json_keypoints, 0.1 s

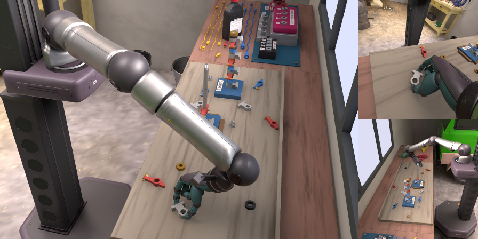R 495 -287 43, -26 -27 -93, -71 70 0, 25, tips 15 19 124, 16 74 125, 6 43 64, -10 41 57, -22 41 52. Base. Camera 661 -987 864, -20 78 -59, 97 24 0
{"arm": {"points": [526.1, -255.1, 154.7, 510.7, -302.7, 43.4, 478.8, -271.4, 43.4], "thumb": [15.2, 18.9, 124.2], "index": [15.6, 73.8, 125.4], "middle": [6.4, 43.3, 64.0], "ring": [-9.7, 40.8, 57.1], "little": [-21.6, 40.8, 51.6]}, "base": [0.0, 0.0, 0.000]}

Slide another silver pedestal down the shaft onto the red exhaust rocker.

{"arm": {"points": [526.2, -253.1, 176.8, 503.8, -294.6, 65.5, 483.4, -273.1, 65.5], "thumb": [16.1, 35.5, 120.8], "index": [17.1, 57.6, 121.1], "middle": [6.4, 44.3, 63.0], "ring": [-9.7, 41.8, 56.1], "little": [-21.4, 41.0, 51.2]}, "base": [0.0, 0.1, 0.000]}
